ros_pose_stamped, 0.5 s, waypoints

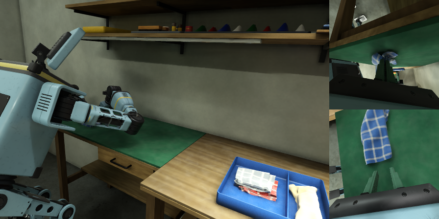R 494 -53 75, 4 47 -88, 100 -7 0, 33. L 551 247 45, -30 -73 -62, 82 -53 22, 3. Base. Camera -477 -1053 513, 84 47 -27, 50 -86 5
right_pose: {position: {x: 0.4943, y: -0.0530, z: 0.0748}, orientation: {x: -0.711, y: -0.660, z: -0.179, w: 0.166}}
right_gripper: {position: 0.0326}
left_pose: {position: {x: 0.5509, y: 0.2473, z: 0.0451}, orientation: {x: 0.811, y: 0.388, z: -0.326, w: 0.292}}
left_gripper: {position: 0.0027}
base: {forward: 0.0000, left: 0.0000, turn_left: 0.000}

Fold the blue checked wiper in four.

right_pose: {position: {x: 0.5181, y: -0.0121, z: 0.0556}, orientation: {x: -0.746, y: -0.661, z: -0.055, w: 0.068}}
left_pose: {position: {x: 0.5509, y: 0.2474, z: 0.0452}, orientation: {x: 0.811, y: 0.388, z: -0.326, w: 0.292}}
left_gripper: {position: 0.0000}
base: {forward: 0.0000, left: 0.0002, turn_left: 0.001}
